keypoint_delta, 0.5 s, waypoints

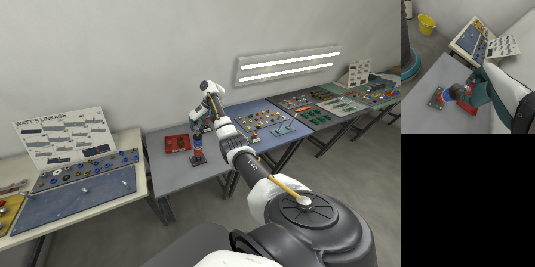R -18 499 572, 0 100 0, -94 0 -35, 17, tips 15 24 124, 15 70 126, 6 44 74, -10 40 66, -21 39 60. Base. Head -32 43. Camera 806, 0 68 73, 100 0 0

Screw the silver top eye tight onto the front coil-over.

R500500500490501494510501505t500507500i500489500m500500500r500500500l500500500 B500500500 E501500
